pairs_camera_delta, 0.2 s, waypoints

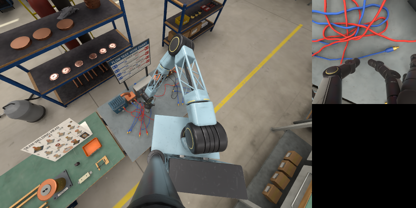R -74 48 1171, 0 39 92, 26 -89 38, 21, tips 0 -23 176, 30 125 157, 0 21 178, -30 124 157. Base. Head 5 68. Camera 1180, 0 -38 -92

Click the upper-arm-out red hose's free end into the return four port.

position x=-16 y=-11 z=+22 rotation rx=+0.1 ry=+1.6 rz=+3.9 grip=+1 thumb thumb_x=+0 thumb_y=-1 thumb_z=+0 index index_x=+0 index_y=+0 index_z=+0 middle middle_x=+0 middle_y=+0 middle_z=+0 ring ring_x=+0 ring_y=+0 ring_z=+0 | base forward=+0 left=+0 turn_left=+0.0 | head pan=-0.1 tilt=-0.1
